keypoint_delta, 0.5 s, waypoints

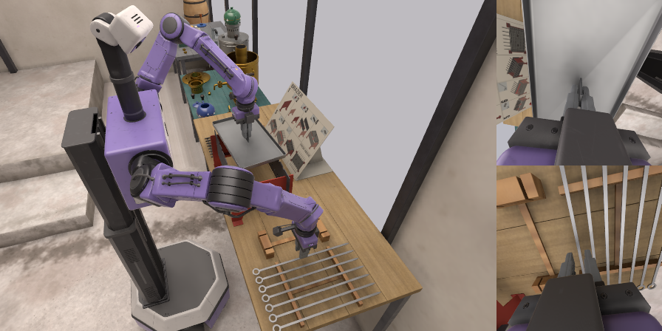R 157 922 575, 1 100 0, 31 -1 -95, 21. L -27 729 993, 0 100 1, -92 0 -40, 8. Base. Camera 991, -2 67 74, 100 3 0

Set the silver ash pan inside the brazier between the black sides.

R499500500501499500501499500 L505503461507501504494501493 B500500500
